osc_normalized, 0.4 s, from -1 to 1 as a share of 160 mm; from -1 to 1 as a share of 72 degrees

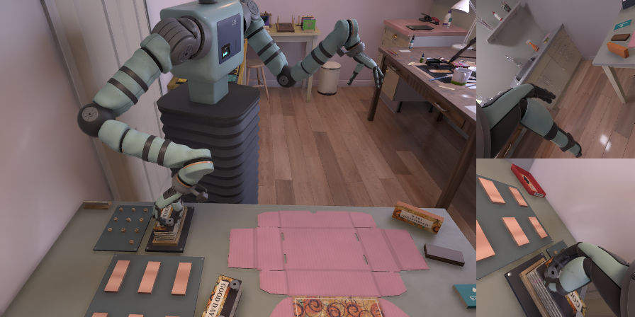R 98 -509 901, 0 0 -100, -81 -58 0, 17, tips 13 26 104, 20 55 104, 6 55 104. L 525 183 1116, 0 0 -100, -100 0 0, 81, tips 13 10 103, 18 -89 104, 3 -90 105. Base. Camera 525 -971 1519, -34 75 -57, 92 40 -3

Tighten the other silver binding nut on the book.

[0.002, -0.005, -0.002, -0.002, 0.000, -0.600, 0.96, 0.000, 0.007, -0.001, 0.000, 0.000, 0.000, 0.000, -0.009, 0.001, 0.004, -0.001, -0.001, 0.000, 0.000, 0.000, -1.00, 0.000, 0.000, 0.000, 0.000, 0.000, 0.000, 0.000, 0.000, 0.000, 0.000, 0.000, 0.000]
